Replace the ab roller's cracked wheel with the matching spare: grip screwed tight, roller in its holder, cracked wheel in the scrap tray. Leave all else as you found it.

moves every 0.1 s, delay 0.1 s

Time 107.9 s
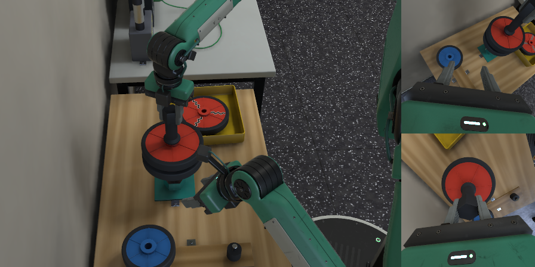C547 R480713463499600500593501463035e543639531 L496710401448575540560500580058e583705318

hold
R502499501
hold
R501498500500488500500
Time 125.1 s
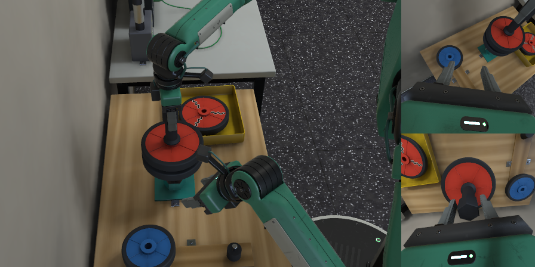C547 R480713463500600500515500401052e544645532 L496710401448576540560500580058e583706318

R502499501500500500460
R501499501500501500490
R501499501500504500490
R501499501500509500490
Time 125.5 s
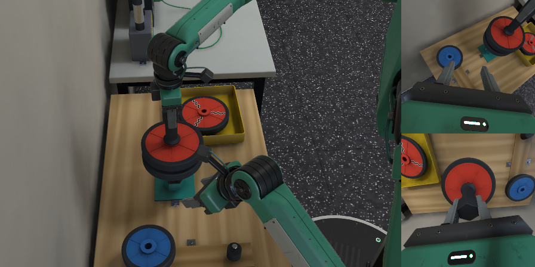C547 R481713463500600500514500401035e544645531 L496710401448575540560500580058e583706318

R502499501500522500500
R502499501500539500500
R501499501500551500500
R501499501501555500500
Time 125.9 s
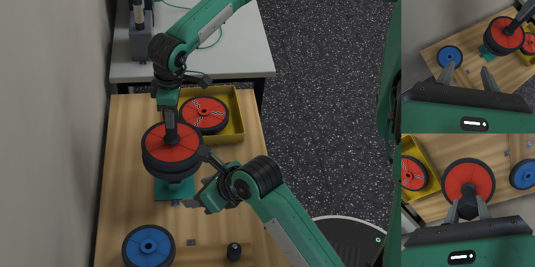C547 R481713463500600500473500404035e544645531 L496710401448576540560500580058e583706318

R502499501501557500500
R502499502501557500500
R502499502501556500500
R502499502501556500500e499496496
